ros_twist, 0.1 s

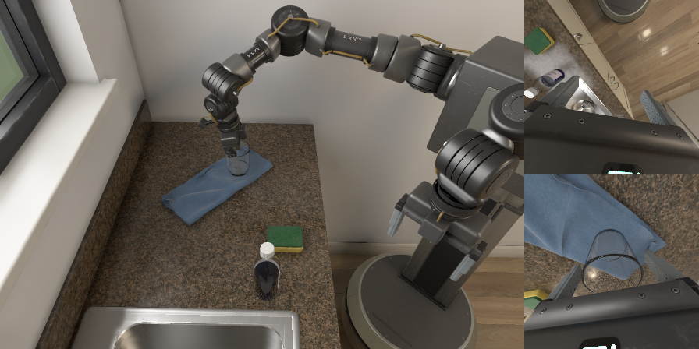R 434 -609 62, -14 14 -98, -71 -71 0, 110. L 528 -4 308, 0 0 -100, 0 100 0, 110. Camera 974 50 850, -49 -50 -72, -72 69 1

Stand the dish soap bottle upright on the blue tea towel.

right_twist: {linear: {x: 0.003, y: 0.003, z: 0.179}, angular: {x: 0.00, y: 0.00, z: 0.00}}
right_gripper: {position: 0.110}
left_twist: {linear: {x: 0.000, y: 0.000, z: 0.000}, angular: {x: 0.00, y: 0.00, z: 0.00}}
left_gripper: {position: 0.110}
